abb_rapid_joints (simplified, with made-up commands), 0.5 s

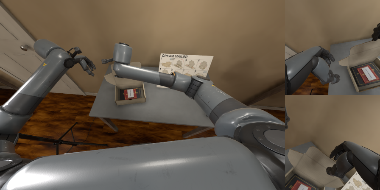R joints 56 23 -60 99 13 -86 73, 620 58 1115, 21 1 -98, 98 2 21, 34, tips 17 23 123, 26 72 124, 6 74 124, -15 74 121. L joints 23 58 -18 115 55 -77 56, 586 256 1104, -9 -33 -94, -97 -17 15, 48, tips 17 -14 124, 26 -79 125, 6 -79 125, -16 -82 121. Torso joints 784. Base. Head -6 58. Camera 119 -7 1524, 53 -5 -85, -10 -99 0
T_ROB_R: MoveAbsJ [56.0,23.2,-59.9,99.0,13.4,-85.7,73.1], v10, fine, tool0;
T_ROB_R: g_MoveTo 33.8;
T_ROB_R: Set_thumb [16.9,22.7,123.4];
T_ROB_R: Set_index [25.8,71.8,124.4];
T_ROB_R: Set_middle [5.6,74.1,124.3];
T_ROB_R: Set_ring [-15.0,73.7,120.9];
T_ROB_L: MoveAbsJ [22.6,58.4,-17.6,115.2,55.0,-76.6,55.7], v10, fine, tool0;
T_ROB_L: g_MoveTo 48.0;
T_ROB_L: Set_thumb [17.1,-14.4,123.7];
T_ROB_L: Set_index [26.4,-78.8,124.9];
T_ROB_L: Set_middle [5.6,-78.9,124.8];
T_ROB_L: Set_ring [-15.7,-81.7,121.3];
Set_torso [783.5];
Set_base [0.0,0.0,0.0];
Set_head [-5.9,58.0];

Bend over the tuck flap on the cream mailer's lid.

T_ROB_R: MoveAbsJ [58.4,21.5,-58.7,93.7,15.4,-83.5,71.2], v50, fine, tool0;
T_ROB_R: g_MoveTo 35.6;
T_ROB_R: Set_thumb [16.9,21.1,123.2];
T_ROB_R: Set_index [26.1,72.2,124.2];
T_ROB_R: Set_middle [5.6,72.8,124.3];
T_ROB_R: Set_ring [-15.1,73.5,120.9];
T_ROB_L: MoveAbsJ [26.6,51.5,-20.9,99.5,57.5,-63.4,41.0], v150, fine, tool0;
T_ROB_L: g_MoveTo 36.7;
T_ROB_L: Set_thumb [17.2,-19.5,123.8];
T_ROB_L: Set_index [26.1,-72.6,124.9];
T_ROB_L: Set_middle [5.6,-73.1,124.8];
T_ROB_L: Set_ring [-15.3,-73.3,121.3];
